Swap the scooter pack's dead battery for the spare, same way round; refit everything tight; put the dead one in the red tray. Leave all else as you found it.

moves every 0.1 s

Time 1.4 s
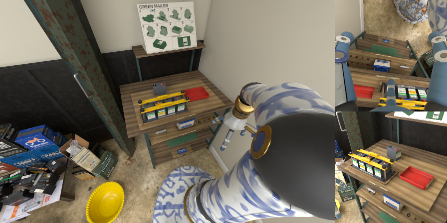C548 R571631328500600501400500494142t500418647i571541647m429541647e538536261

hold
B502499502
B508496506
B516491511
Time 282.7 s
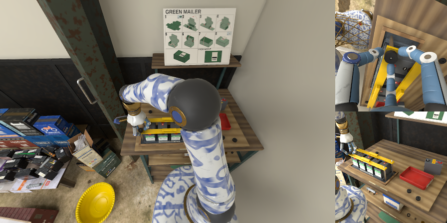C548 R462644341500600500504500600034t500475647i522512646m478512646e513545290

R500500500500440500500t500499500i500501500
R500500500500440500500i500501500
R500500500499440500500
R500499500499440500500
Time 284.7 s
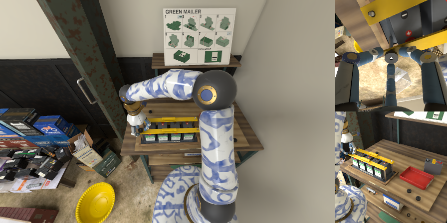C548 R462644341500600500567500426035t500474646i522513647m478513646e528549305

hold
R500500500500502500500t500502500i498499500m502499500
R500499499500503500500t500504500i496497500m504498500
R500499499500504500500t500504500
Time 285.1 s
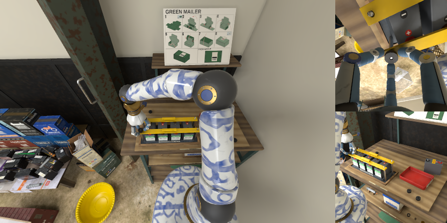C548 R462644341500600500566500425032t500476646i521512647m479512646e528549305

R501500500500508500500t500504500i496497500m504498500
R500500501500526500500t500504500i496498500m504498500
R500500500500547500500t500501499i497499499m502499499
R500499499500558500500t500506497i491496495m508495496
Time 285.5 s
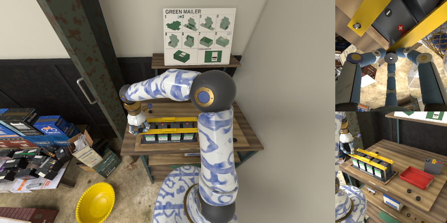C548 R462644341500600500524500403024t500480646i518509647m483511646e526548303

R500500500501560500500t500510495i484493491m514491492
R500499500501560499500t500512495i483493491m515490491
R500499500500560499500
R499499500500559500500
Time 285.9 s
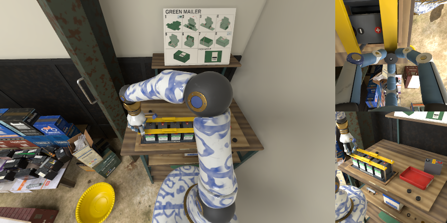C548 R462644341500600500441500419021t500482645i516507646m484510645e522546299

R500499500501559500500
R500499500501560500500i483494491
R500499501501560500500
R500499501500560500500
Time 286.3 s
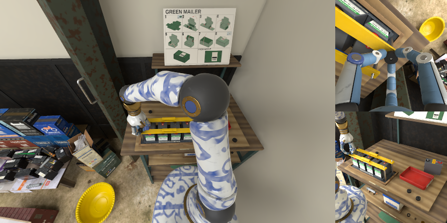C548 R462644341500600500400500492021t500482645i516507645m484510645e519545295

R500499501500560500500
R500499501500560500500i483495491m514489491
R500499501501560500500
R500499501501560499500
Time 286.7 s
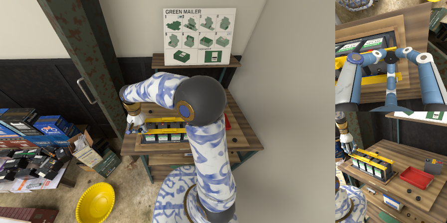C548 R462644341500600500422500563021t500481645i516507645m484509645e517545293

R501499501500560499500
R501499500500559500500i483496492m514490492
R501499500501560500500
R501499500501560500500
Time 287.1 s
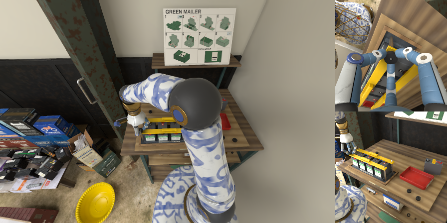C548 R462644341500600500508500600021t500482645i516508645m483509645e514545290

R501499500501560500500
R501499500500560500500
R501499500500559499500
R501499500500559499500
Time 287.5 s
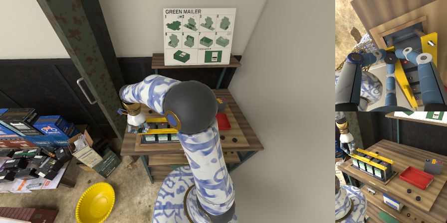C548 R462644341500600500581500559021t500482645i515508645m483509646e512545288

R501499499501559499500
R501499499501560500500
R500499499501560500500
R500499499500560500500
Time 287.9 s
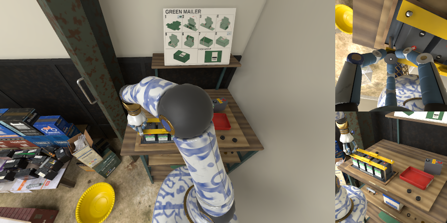C548 R462644341500600500599500487021t500482645i516509645m483509646e509545286

R500499499500556499500
R500499499500535499500
R500499499501514500500m516490491
hold
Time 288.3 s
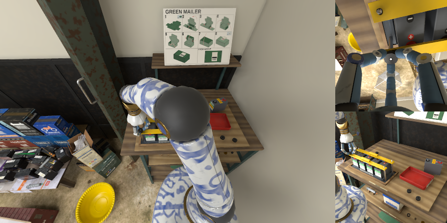C548 R462644341500600500578500438021t500482645i516509645m483509646e507545284

hold
R499499499499498500500t500508496i488496494m512493493
R499499499499493500500t500503499i496499498m504497498
R499499499500474500500t500499500i501500500m499500500
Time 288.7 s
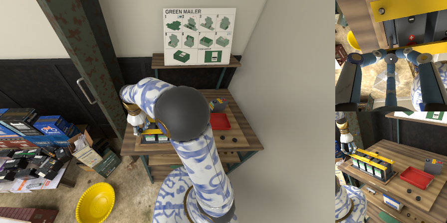C548 R462644341500600500583500444022t500481646i516509646m482510646e507545284

R500499499500453500500t500498500i501500500m499500500
R500499499500442500500t500498500i501500500m499501500
R500500500499439500500t500498500i501501500m498501500
R501500500499440500500t500498500i502501500m498502500
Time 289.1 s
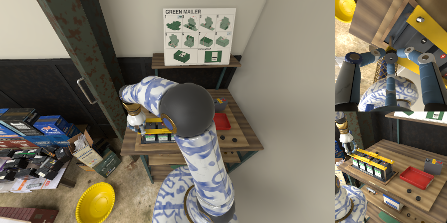C548 R462644341500600500597500522027t500478646i518511646m480511646e510545286

R500500500499440500500i502500499
R500499500500440501500t500499500i502501500
R500500500500440501500t500498500i502501500m499501500
R501500500499440500500t500498501
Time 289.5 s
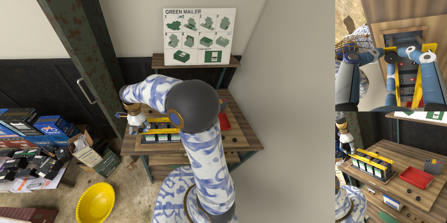C548 R462644341500600500545500589031t500476646i521511646m479512646e512545289

R500500500499440500500t500498501i502501501m499501501
R500500500499440500500
R501500500500440500500
R501499500500440501500
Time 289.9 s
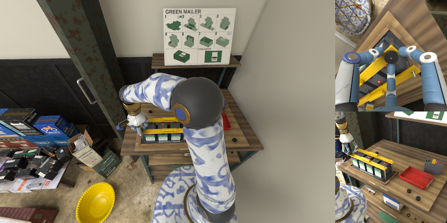C548 R462644341500600501461500592034t500475647i522512647m478513647e515545291

R500499500499441500500
R500500500499441500500
R500500501499440500500
R501500500499440500500
